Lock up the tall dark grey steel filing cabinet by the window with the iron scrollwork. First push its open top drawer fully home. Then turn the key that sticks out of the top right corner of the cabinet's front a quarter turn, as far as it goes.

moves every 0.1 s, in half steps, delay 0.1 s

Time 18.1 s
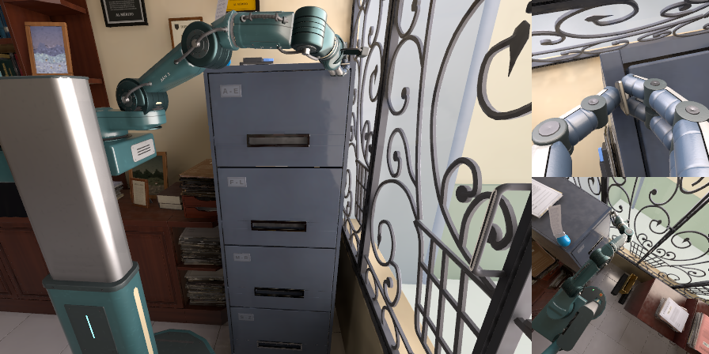C519 R555483434557520580483598489001t500493621i510508623m490510623e467475407

R474500454t500487501i500513500m500512500
R465502440t500484501i500514501m500513500
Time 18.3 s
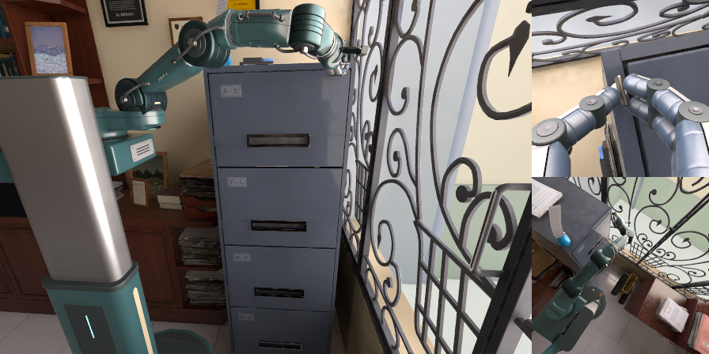C519 R553482431557519580483598489003t500492621i510509622m490511623e467474405

R461504440m500510500
R461504446t500492500
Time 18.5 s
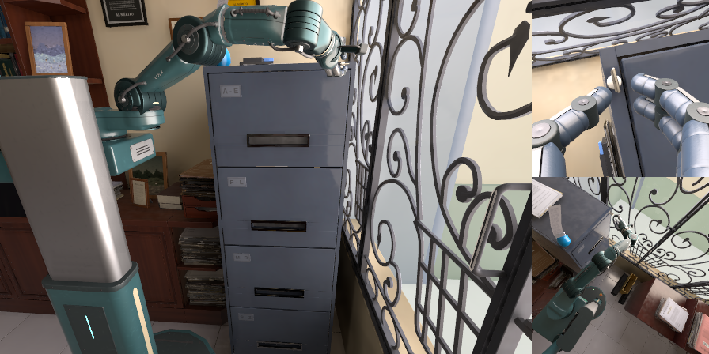C519 R550483424557519580483598489019t500484622i510517623m490518623e464473402

R465504458
R472504470
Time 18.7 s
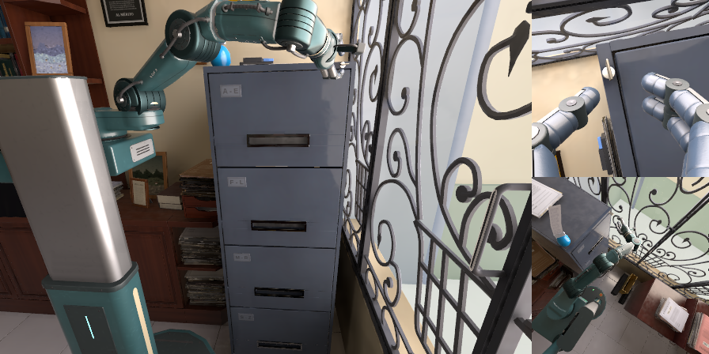C519 R546483417557519580483598489031t500477622i510522623m490523623e462471399

R482500487
hold
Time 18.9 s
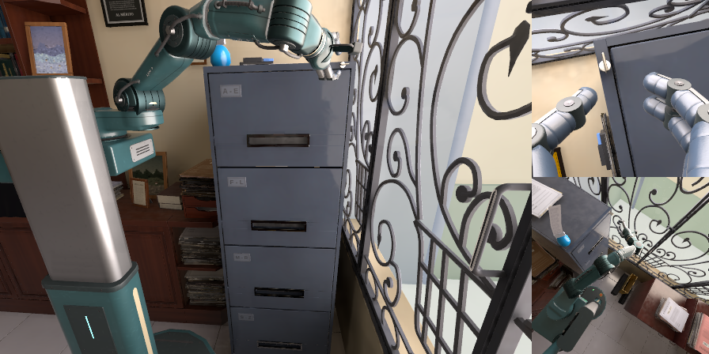C519 R543484413557519580483598489032t500476622i510523623m490523623e460470397

hold
hold
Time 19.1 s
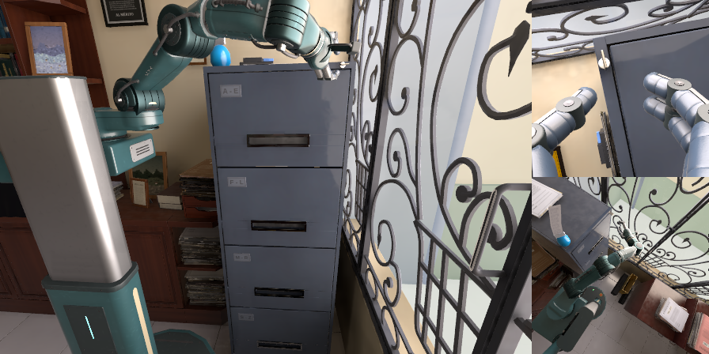C519 R543484412557519580483598489033t500476622i510523623m490523623e460470396

R497500503
hold
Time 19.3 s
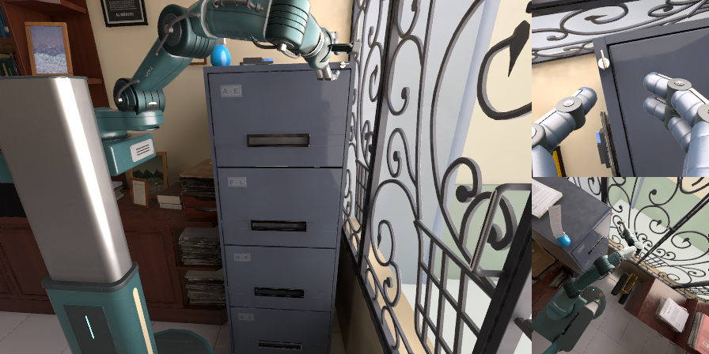C519 R543484413557519580483598489033t500476622i510523623m490523623e460470396

R496500501
hold
R499500503
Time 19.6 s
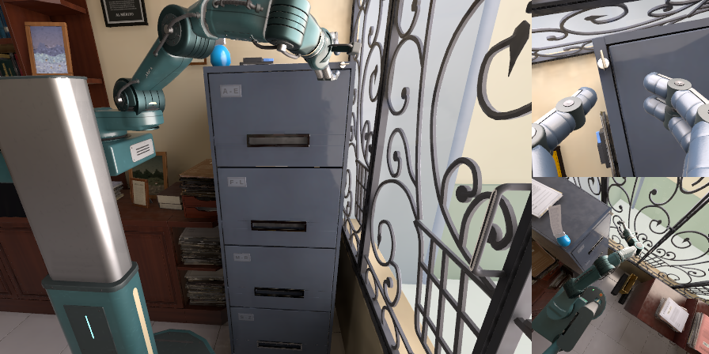C519 R543484412557519580483598489033t500476622i510523623m490523623e460470396

hold
hold
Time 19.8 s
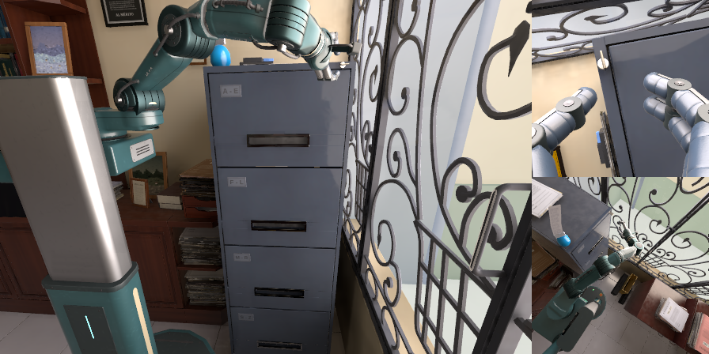C519 R543484412557519580483598489033t500476622i510523623m490523623e460470396

hold
hold
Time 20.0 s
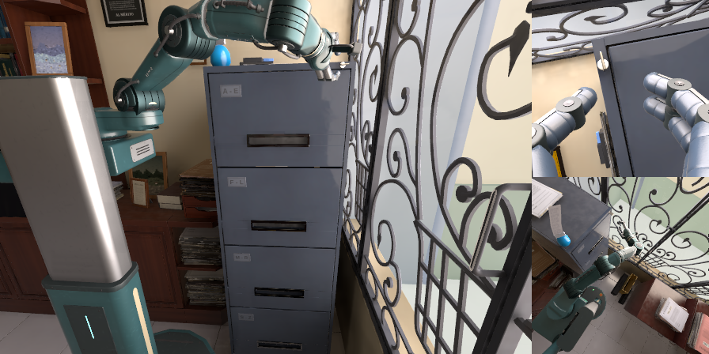C519 R543484412557519580483598489033t500476622i510523623m490523623e460470396

hold
hold
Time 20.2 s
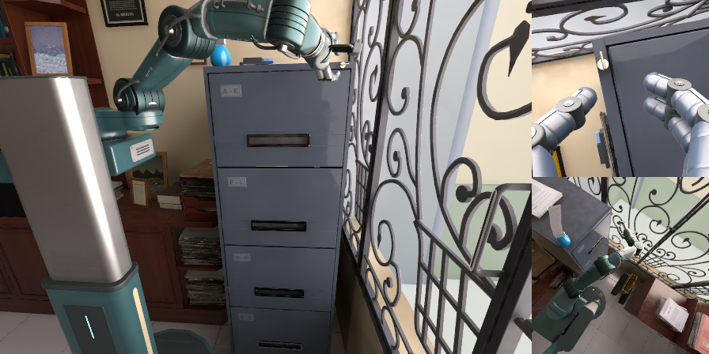C519 R543484412557519580483598489033t500476622i510523623m490523623e460470396

hold
hold
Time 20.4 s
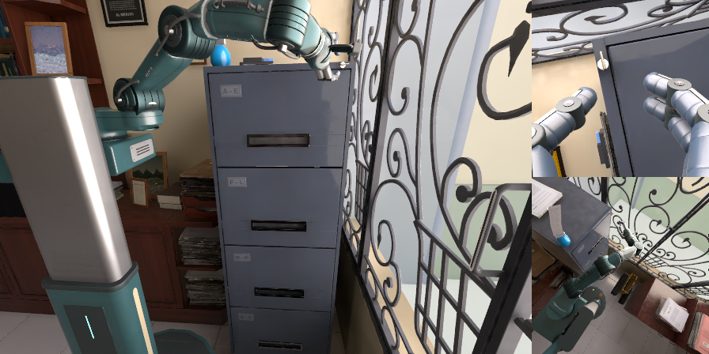C519 R543484412557519580483598489033t500476622i510523623m490523623e460470396

hold
hold
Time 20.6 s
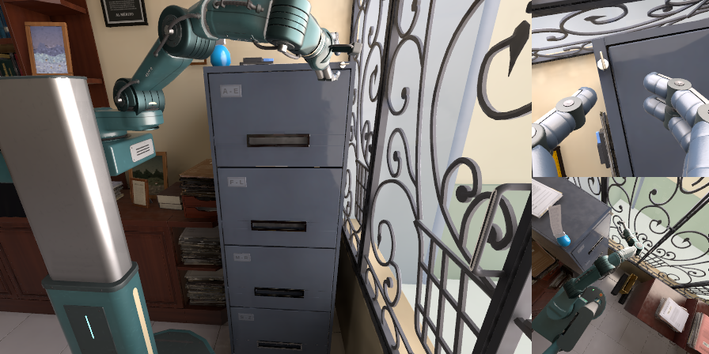C519 R543484412557519580483598489033t500476622i510523623m490523623e460470396

done
